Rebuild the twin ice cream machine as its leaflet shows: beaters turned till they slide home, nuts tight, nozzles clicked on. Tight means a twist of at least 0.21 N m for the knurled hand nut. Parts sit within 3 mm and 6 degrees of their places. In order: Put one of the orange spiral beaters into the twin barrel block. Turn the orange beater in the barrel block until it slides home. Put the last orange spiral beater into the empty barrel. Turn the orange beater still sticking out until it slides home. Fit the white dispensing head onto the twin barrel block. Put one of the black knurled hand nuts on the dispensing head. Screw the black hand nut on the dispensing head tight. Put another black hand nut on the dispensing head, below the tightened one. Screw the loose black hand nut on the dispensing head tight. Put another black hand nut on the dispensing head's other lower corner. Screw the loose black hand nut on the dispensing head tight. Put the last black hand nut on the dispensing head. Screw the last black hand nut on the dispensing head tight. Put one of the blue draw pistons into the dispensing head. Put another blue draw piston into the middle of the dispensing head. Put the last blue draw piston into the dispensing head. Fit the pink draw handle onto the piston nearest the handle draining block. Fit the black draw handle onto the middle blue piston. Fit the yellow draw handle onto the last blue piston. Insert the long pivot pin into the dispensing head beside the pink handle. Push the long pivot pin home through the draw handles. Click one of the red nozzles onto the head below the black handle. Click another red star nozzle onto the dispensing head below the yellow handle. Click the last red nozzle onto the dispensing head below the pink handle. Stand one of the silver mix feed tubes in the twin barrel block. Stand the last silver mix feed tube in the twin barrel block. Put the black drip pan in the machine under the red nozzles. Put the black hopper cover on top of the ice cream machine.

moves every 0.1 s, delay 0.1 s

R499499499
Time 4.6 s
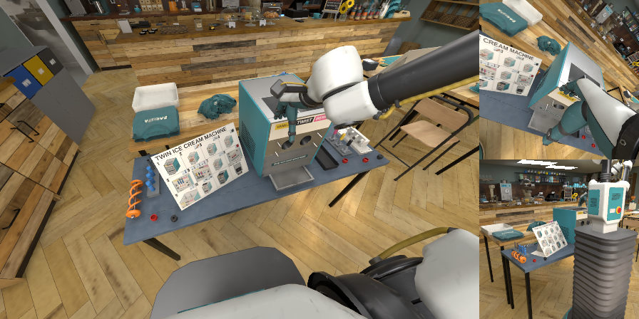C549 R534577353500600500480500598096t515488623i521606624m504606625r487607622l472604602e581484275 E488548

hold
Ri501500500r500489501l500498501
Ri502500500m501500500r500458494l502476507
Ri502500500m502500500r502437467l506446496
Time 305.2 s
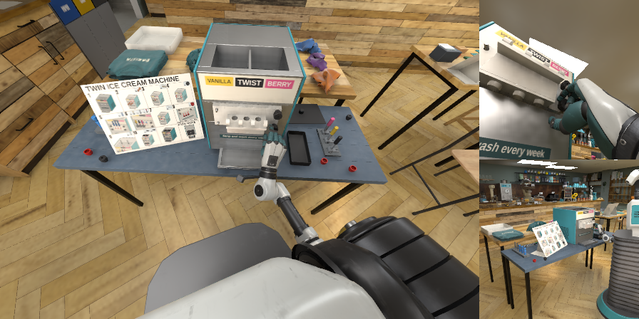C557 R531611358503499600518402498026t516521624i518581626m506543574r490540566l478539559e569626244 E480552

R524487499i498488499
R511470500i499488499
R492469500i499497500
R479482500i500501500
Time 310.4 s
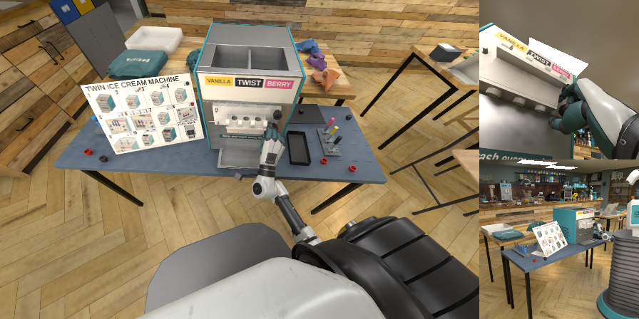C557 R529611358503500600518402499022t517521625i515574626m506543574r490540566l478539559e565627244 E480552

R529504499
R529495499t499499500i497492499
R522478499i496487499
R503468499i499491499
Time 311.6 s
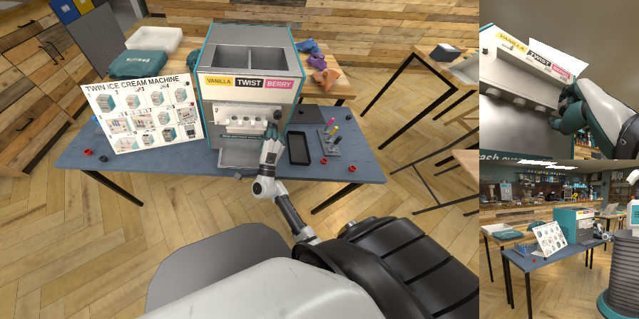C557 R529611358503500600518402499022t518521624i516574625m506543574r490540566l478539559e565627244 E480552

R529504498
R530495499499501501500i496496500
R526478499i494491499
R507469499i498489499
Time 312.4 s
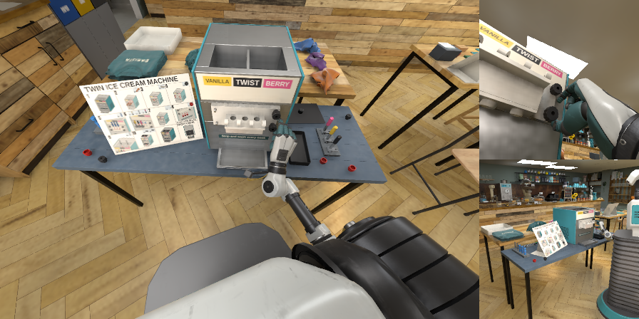C557 R534604358504500600519402500023t504519623i514571625m506543574r490540566l478539559e568626244 E480552

R482503501t513504501i501504501
R498509502t510507500
R512510500t501502500
R515505499499500491500t498500500
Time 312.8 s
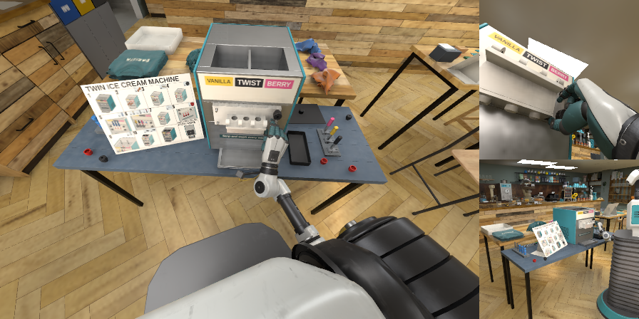C557 R531606358503500600518402499022t518521624i515574626m506543574r490540566l478539559e568626244 E480552

R509501499499500475500i500499500
R502499499499500467500
R499498499499500471500
R498498499499500481500
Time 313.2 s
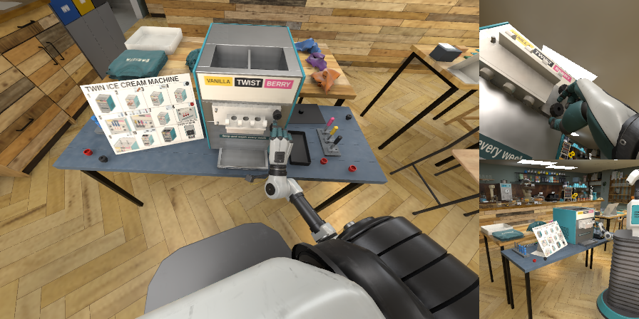C557 R533607358503500600486401500022t516521624i515573626m506543574r490540566l478539559e581620246 E480552

hold
hold
hold
Rt499505500i499494500
hold
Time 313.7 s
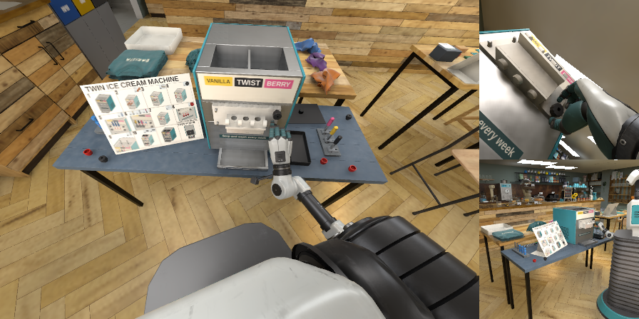C557 R533607358503500600475403501022t516521624i515573626m506543574r490540566l478539559e584618246 E480552

Rt500505500i500494500
Rt500501500i500493500
Rt500499500i501493500
Rt500501499i500497499
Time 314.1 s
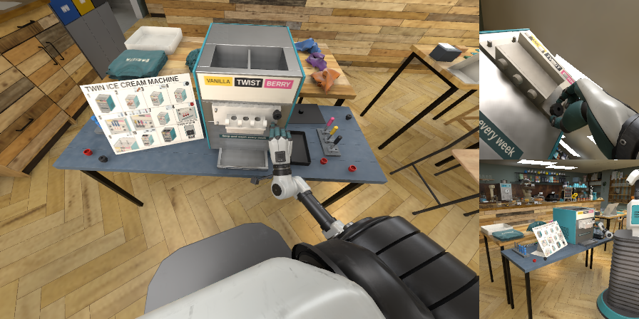C557 R533607358503500600475403501015t515524625i515566626m506543574r490540566l478539559e584618246 E480552

Rt501514497i502488496m500500498r500500499l500501499
Rt503526492i504478491m500500497r500500497l501500497
R499499500500500501500t503532489i505470487m500500497l501501497
R499499499501500506500m500500497r500500497
R499499498501500512500m500500497r500500497l501501498
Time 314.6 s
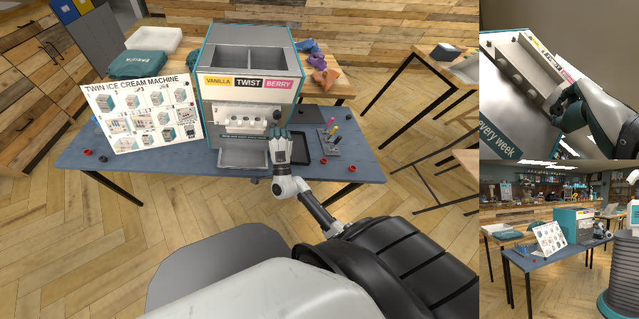C557 R533607358503500600476403501012t515526624i517564625m506543571r490540563l479540557e583619246 E480552

R499499498501500516500m500500497l500500498
R499499498501500517500t504530489m500500497r500500497l500500498
R499499498501500518500
R499499498500500518500t508530489m500500497r500501497l500501498
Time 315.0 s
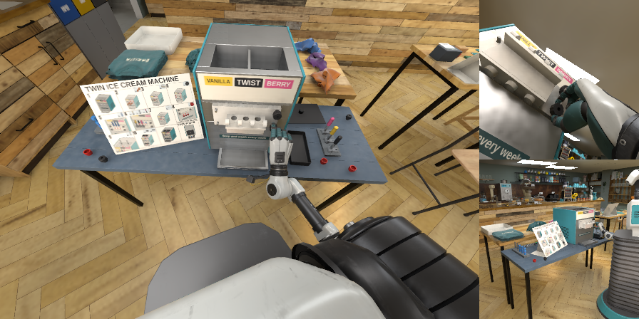C557 R533607358503499600498400499011t511527624i518564626m506544568r490540560l479540554e575623245 E480552

R500499498500500518500
R500499498501500518500t512530489m500500497l500501498
R500499498501500518500t513530489m500501498r500501498
R500499498500500518500t515530489m500501498l500501499
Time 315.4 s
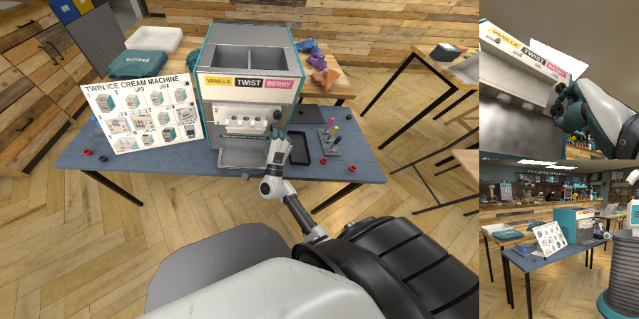C557 R533607358503499600521402499011t508528623i519563626m506544564r490541557l478541552e568626243 E480552

R500499498500501514500
R500498499500500497500t519530488m500501499r499502499
R500499499
Rt520531488i501471487
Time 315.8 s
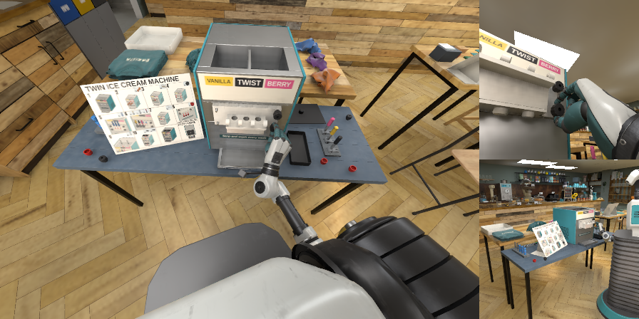C557 R533607358503499600528404499011t507528623i519563626m506545563r490543556l478542551e567627243 E480552

hold
hold
Rt513524493i501475490
R501499500t499508498i500492498
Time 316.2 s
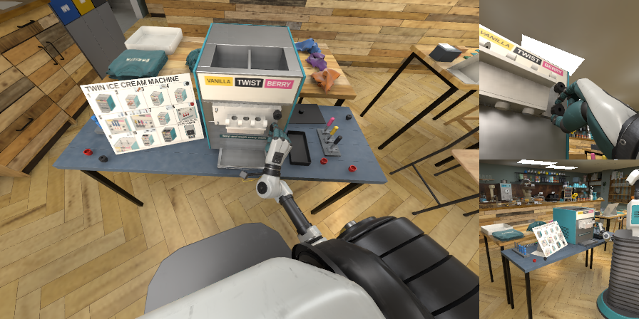C557 R533607358503499600526403499012t515527624i518563626m506545563r490543556l478542551e567627244 E480552

Rt494499499i501501500
R501499499t495497499i501503500
R501499498t496495500i501505500
R500499497t500491500i499511500m500499505r500498504l501498503
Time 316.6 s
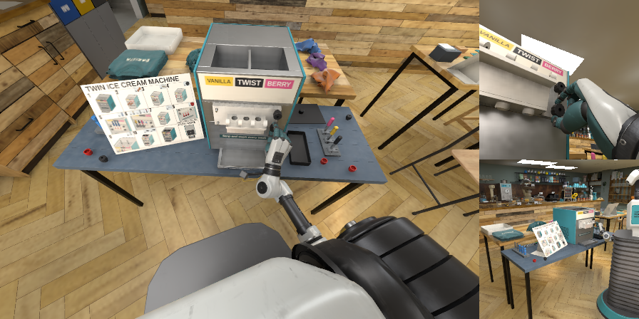C557 R533607358503499600527404499016t510524623i519566626m506545563r490543556l478542551e567627243 E480552

R499498492t503494501i498511500m500498507r500499504l500499503
R498498486t504497500i497505499m500498507r500498507l501498505
R498499476t503501500m500500506r500500504l500499503
R498497470t502501500m500500505r500500503
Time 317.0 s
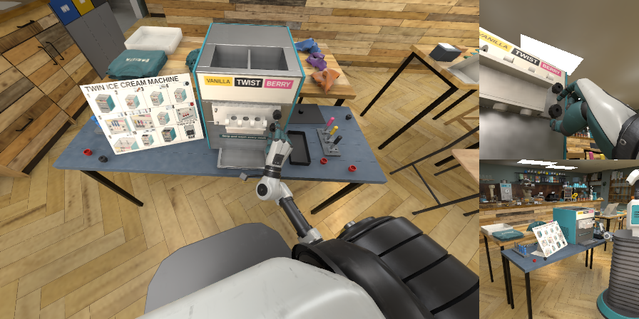C557 R533607354503499600527404499026t513518624i516576625m506543570r490541562l478540556e567626239 E480552

R499483470i499499500r500500502l500500502
R499469476r500500502
R499462486t501501500r500500502
R500465494l501500501
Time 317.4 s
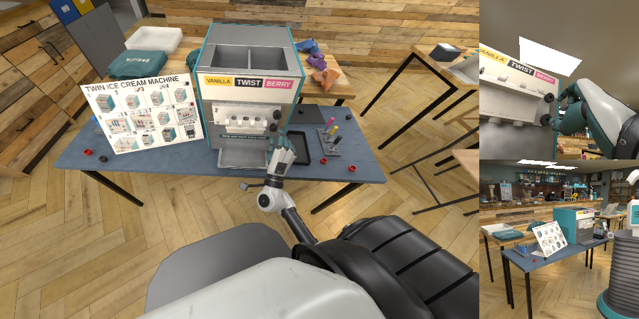C557 R533599343503500600527404499025t514519624i515575625m506543574r490541564l478540558e570624231 E480552

R499478499r500499501l501500501
R499490500r500499501
hold
hold
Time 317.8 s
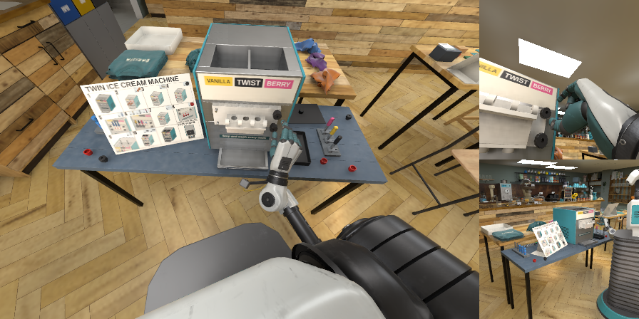C557 R533592343503500600527404499024t515519624i515574625m506543574r490540566l479540559e571623231 E480552

hold
B500498500
B500492500
B501484500
B501475500
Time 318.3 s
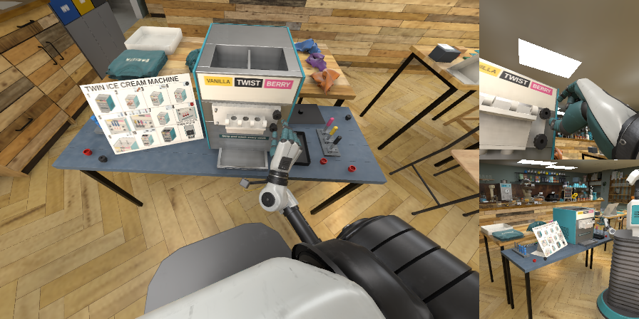C557 R534591343503499600527404498024t515519624i515574625m506543574r490540566l479540559e573623232 E480552

B501466501
B502460501
B502455500
B502450500
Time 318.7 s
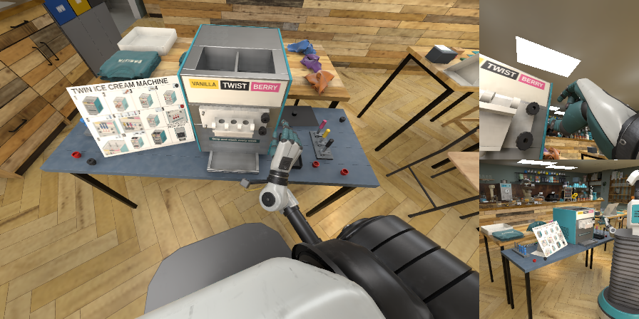C557 R533592343503499600527404499024t515519624i515574625m506543574r490540566l479540559e574623233 E480552

B502447501
B503446501
B503446501
R498499500 B502448500
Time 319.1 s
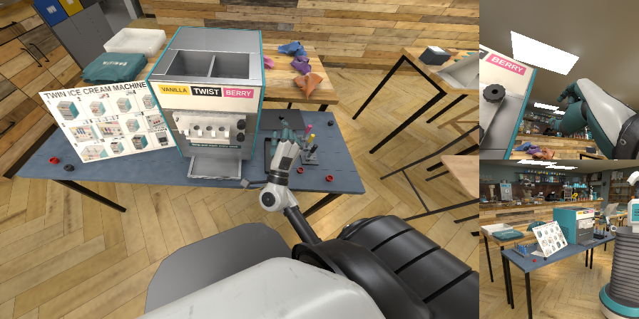C557 R533592343503499600527404499024t515519624i515574625m506543574r490540566l479540559e573623233 E480552

B502451500
B502455500
B501461501
B501468501
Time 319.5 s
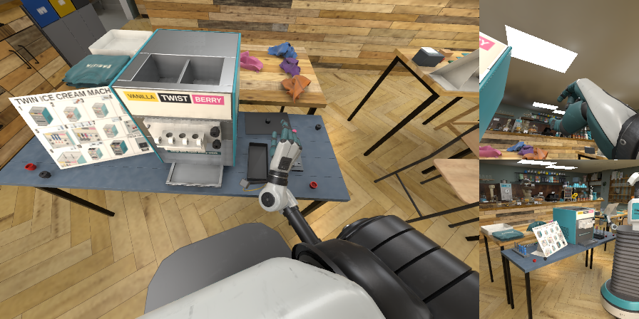C557 R533592343503499600527404499024t515519624i515574625m506543574r490540566l479540559e572624232 E480552

B501476500
B501485500
B500493500
hold
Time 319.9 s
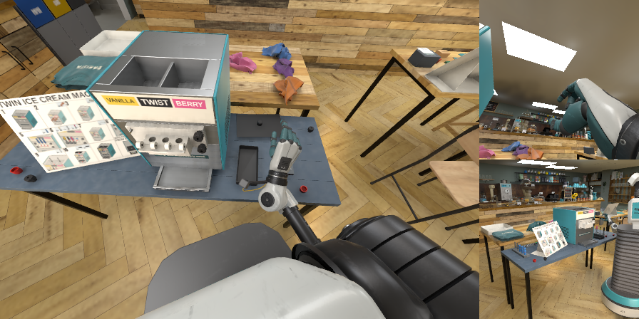C557 R532592342503499600527404499024t515519624i515574625m506543574r490540566l479540559e569624231 E480552

hold
hold
hold
R508504508495501501500
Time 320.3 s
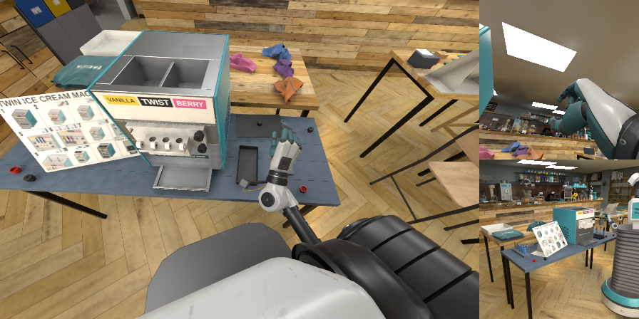C557 R533592343503499600527404498024t515519624i515574625m506543574r490540566l479540559e571623231 E480552

R517509516488502502500
R527514527481502503500
R535519535476503504500
R539521539473504504500
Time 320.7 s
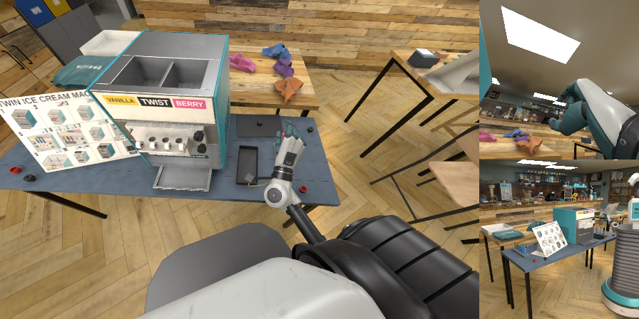C557 R541597350504517598530406515024t515519624i515574625m506543574r490540566l479540559e578621236 E480552

R540522539472504504500
R539522538472504504500
R539522539472505504500
R540523540472505504500
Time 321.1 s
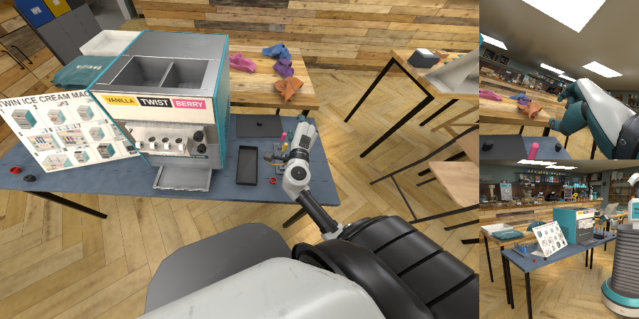C557 R557608366506553585537420547024t515519624i515574625m506543574r490540566l479540559e587616248 E480552

R541523542471505504500
R542523542471505504500
R541523542471504504500
R542524543471504504500
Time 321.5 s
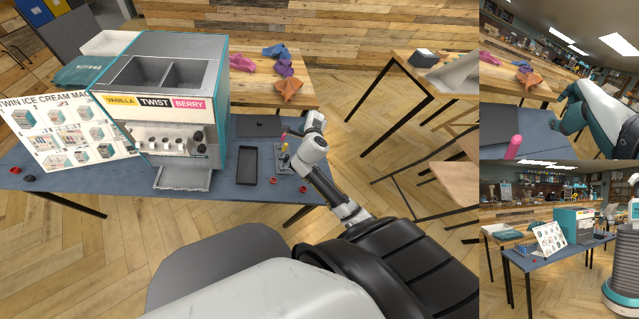C557 R574619381506581558544446571024t515519624i515574625m506543574r490540566l479540559e593609266 E480552

R543523543472505504500
R538521538474504503500
R532518533477503503500
R529517529480503503500
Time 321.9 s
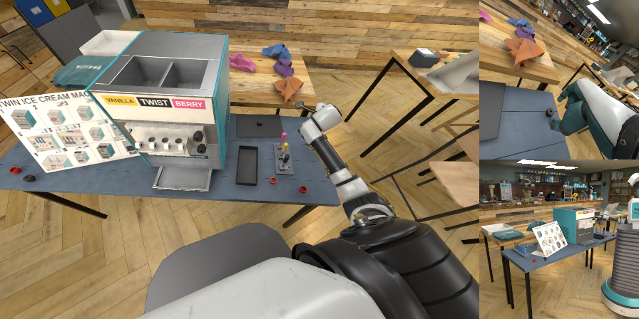C557 R590629396503597524550477584024t515519624i515574625m506543574r490540566l479540559e584606288 E480552

R525514525483503503500
R521512521486502502500
R513507513491501501500
R505502505
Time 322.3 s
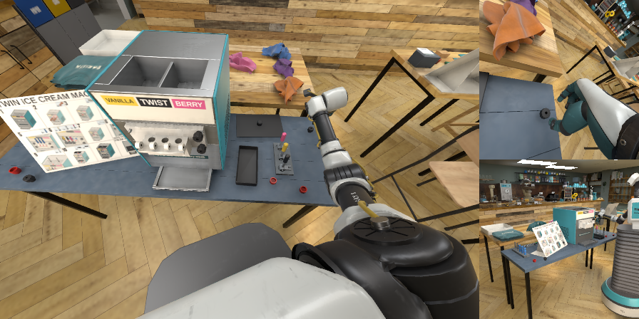C557 R599636405499600502553499585024t515519624i515574625m506543574r490540566l479540559e573598305 E480552

R500498499499500499500
hold
R499498499
hold
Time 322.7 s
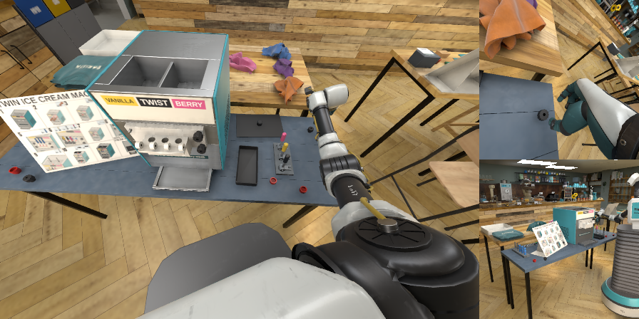C557 R600636406500600500553500585024t515519624i515574625m506543574r490540566l479540559e572597306 E480552

hold
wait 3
R500497498
R500497497
R500497497
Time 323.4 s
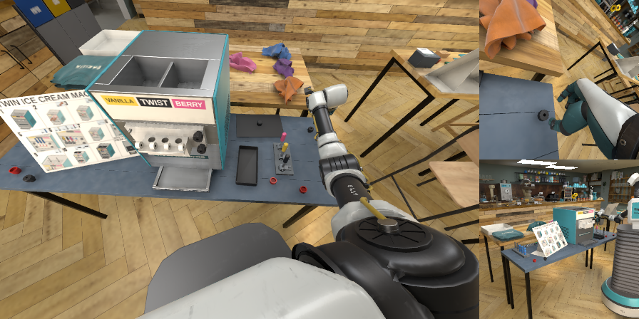C557 R600636406500600500553500585024t515519624i515574625m506543574r490540566l479540559e572597306 E480552

hold
hold
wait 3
R499504498
R498510498500501500500
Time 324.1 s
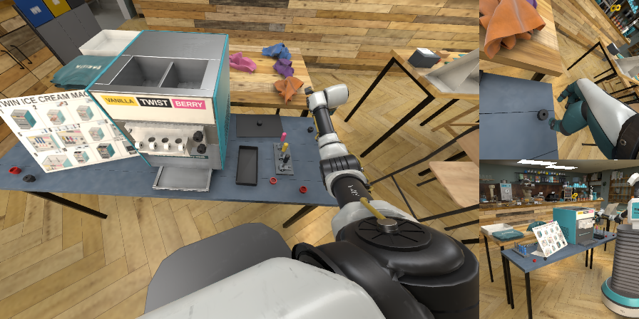C557 R600636406500600500553500585024t515519624i515574625m506543574r490540566l479540559e573598305 E480552

R497519497
R497522497
R498522497
R499518498
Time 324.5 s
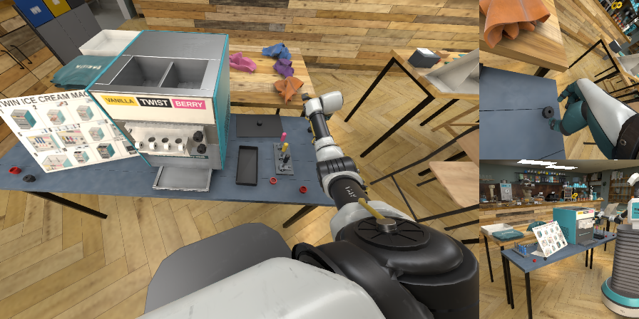C557 R599645405500600499554501584024t515519624i515574625m506543574r490540566l479540559e570600305 E480552

R499515499
R499513499
R499510499
R499507498
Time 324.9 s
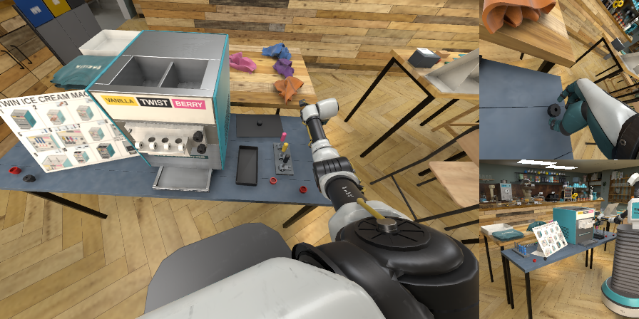C557 R599652405500600499554501584024t515519624i515574625m506543574r490540566l479540559e568600305 E480552

R500503498
hold
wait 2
Rt500504500i500496500
hold
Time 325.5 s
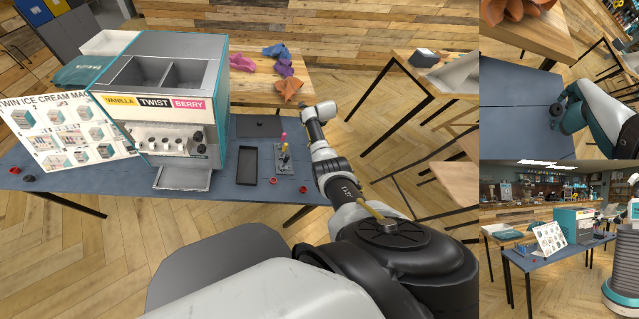C557 R599653405500600500554500584023t515520624i515574625m506543574r490540566l479540559e568600305 E480552

Rt500504500i500496500
Rt500503500i500496500
Rt500503500i500496500
Rt500503500i500496500
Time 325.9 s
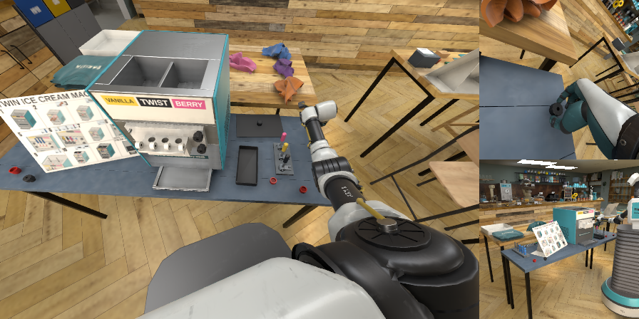C557 R599653405500600500554500584016t515525624i515569625m506543574r490540566l479540559e568600305 E480552

Rt500503500i500496500
Rt500499500i500498500
Rt500503499i500497499
Rt501508498i501493498m500500498r500500498l500500498
Rt501512497i501490497m500500497r500500497
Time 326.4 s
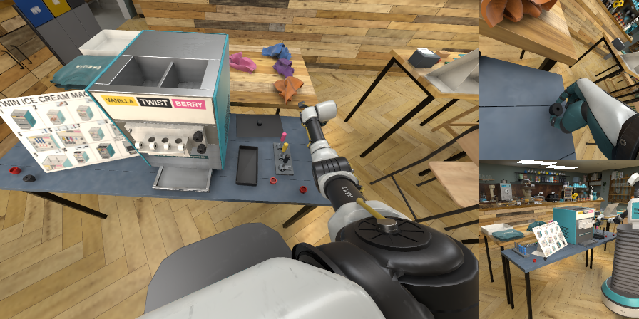C557 R599653405500600500554500584014t515525624i515567625m506543574r490540566l479540559e568600305 E480552

Rm500500497r500500497l501500497
Rm500500497r500500497
Ri501490498m500500497r500500497l501501498
Rm500500497r500500497l500500498
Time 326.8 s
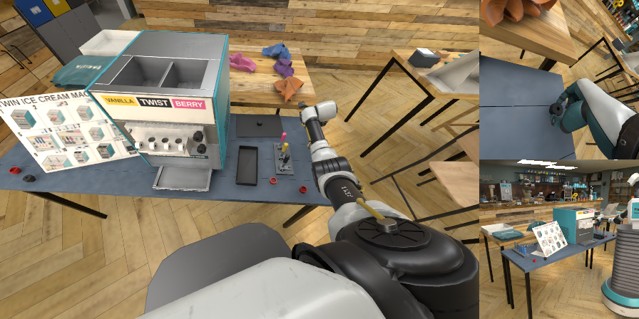C557 R599653405500600500554500584013t515527624i515566625m506543570r490540562l479540556e568600305 E480552

Rm500500497r500500497l500500498
R499495498
R499490498m500500497r500501497l500501498
R499483499
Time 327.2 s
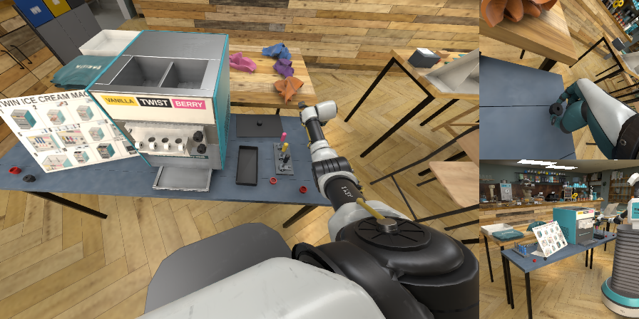C557 R599653405500600499554501584013t515527624i515566625m506543567r490540559l479540553e568600305 E480552

R499476499
R496467501501502503500m500501498r500501499l500501499
R492457504502505509500
R487448508504509515500
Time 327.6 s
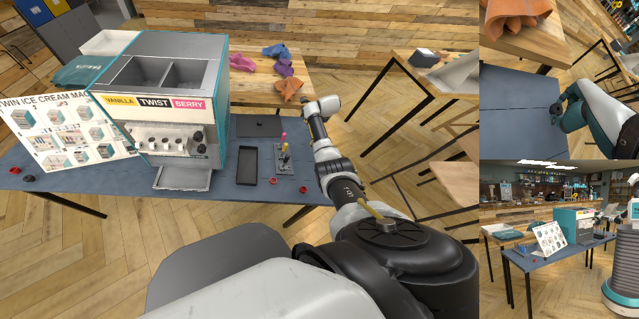C557 R598643406497600501555501583013t515527624i515566625m506544564r490541557l478541552e571598305 E480552

R482442510504512520500m500501499r500501499
R479439512505513522500
R478438512505513523500
R478438512505513523500
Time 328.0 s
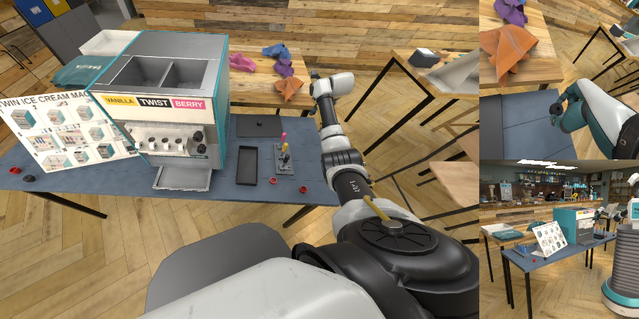C557 R590621411472595509566513574014t515527624i515566625m506545563r490542556l478542551e573590310 E480552

R478438512505513523500
R478439512505513523500
R478440511505513523500
R477440511505513523500t500509498i502490497r499501500
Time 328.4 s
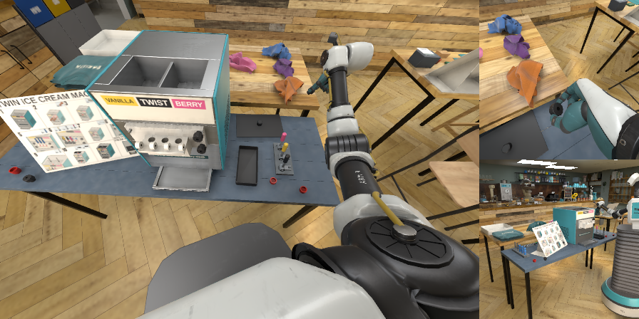C557 R581597416446581523572530563014t515527624i515566625m506545562r490542556l478542551e572581316 E480552

R477440511505513523500
R476440511505513523500
R476441511505513523500
R475441511505513523500
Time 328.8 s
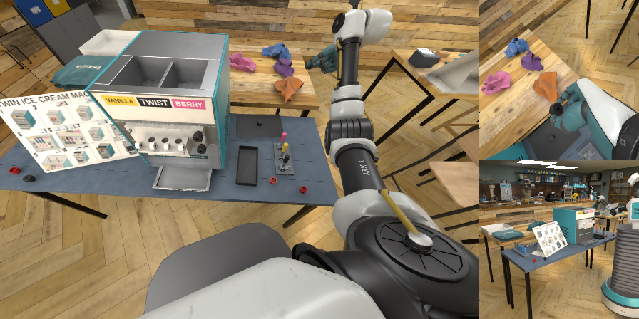C557 R571573422429559539570549552014t515527624i516566625m506545562r490543556l478542551e568572321 E480552

R476441511505513523500
R475441511506513523500
R475441511506513523500
R475442511505513523500
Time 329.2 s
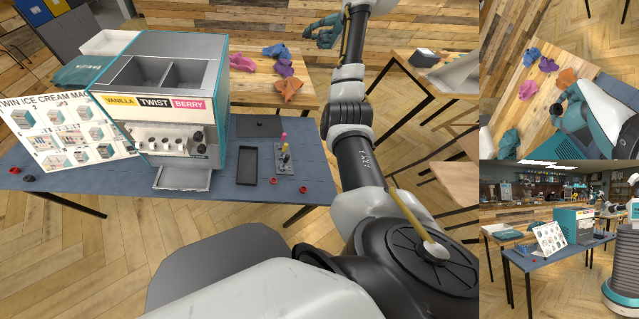C557 R561549428424532556560566544014t515527624i516566625m506545562r490543556l478542551e562563326 E480552

R475441512505513523500
R476447510505512520500
R480457507504510516500
R488472504503506511500
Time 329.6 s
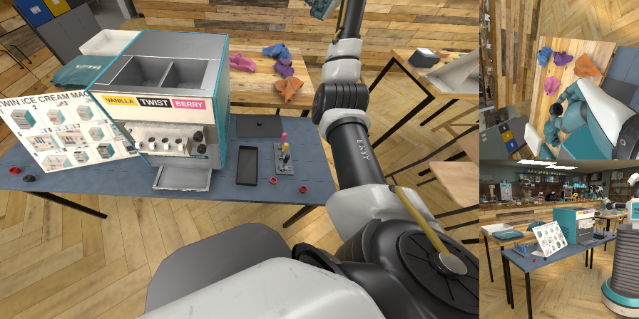C557 R552527433429506570546580540014t514527624i516566625m506545562r490543556l478542551e553554329 E480552

R495486501
hold
hold
hold
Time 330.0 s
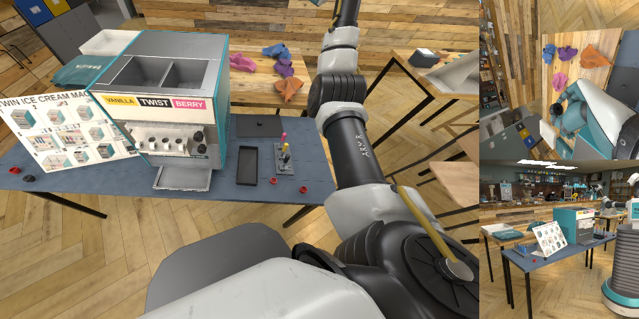C557 R550522435431500573541582540014t514527624i516566625m506545562r490543556l478542551e552553329 E480552

B500502499
Rt502510498 B500506497
B499511495
B499516493
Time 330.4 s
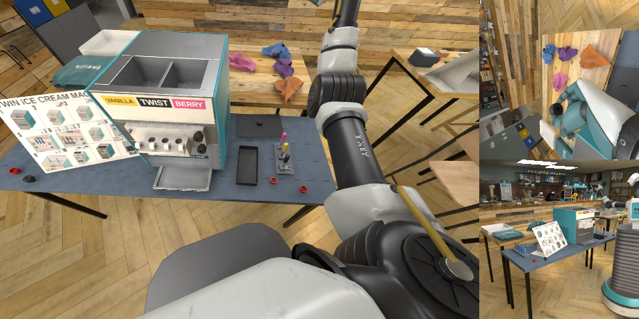C557 R550522434431500572541582540014t515527624i516566625m506545562r490543556l478542551e551553328 E480552

R497497497500501500500 B498521491
B498525489
B498529488
R500498498 B498533486
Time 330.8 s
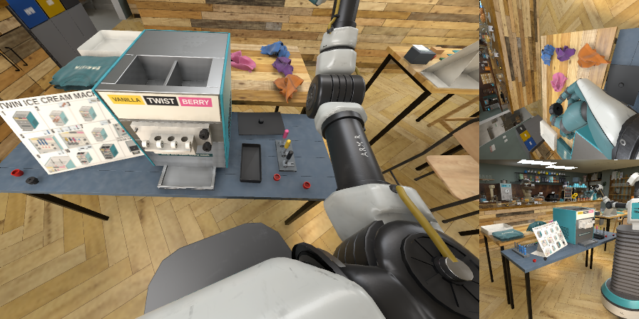C557 R550521434432500573542582539014t515527624i516566625m506545562r490543556l478542551e550553328 E480552

B498538484
B498542482
B497545480
B497548478
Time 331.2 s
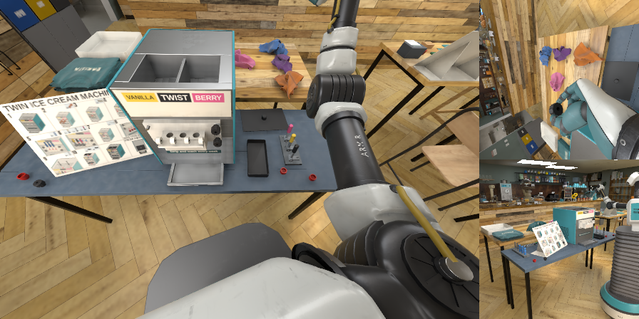C557 R550522434432500573542582539014t515527624i516566625m506545562r490543556l478542551e550553327 E480552

B497552477
B497556476
B497559474
B497562473
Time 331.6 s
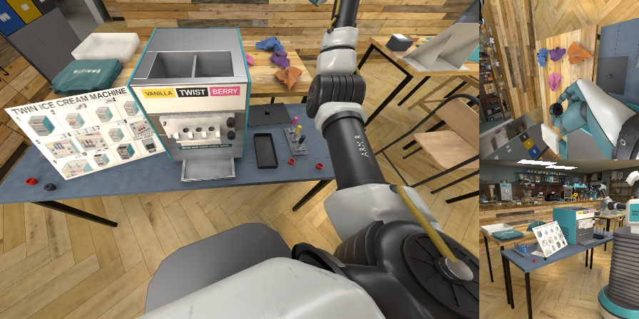C557 R550522435432500573541582539014t515527624i516566625m506545562r490543556l478542551e549553327 E480552

B496564472
B496567471
B497569470
B497570470
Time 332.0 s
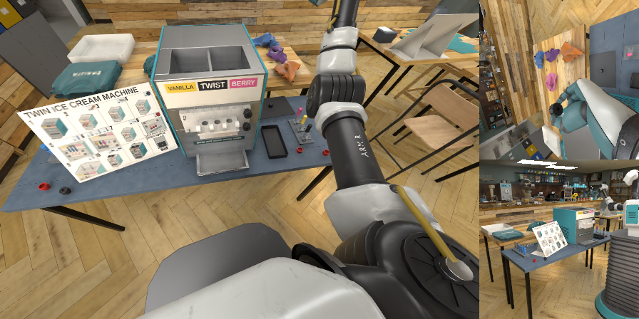C557 R550522435432500573542582539014t515527624i516566625m506545562r490543556l478542551e549553327 E480552

B496573468
B496574468
B497574468
B497575467
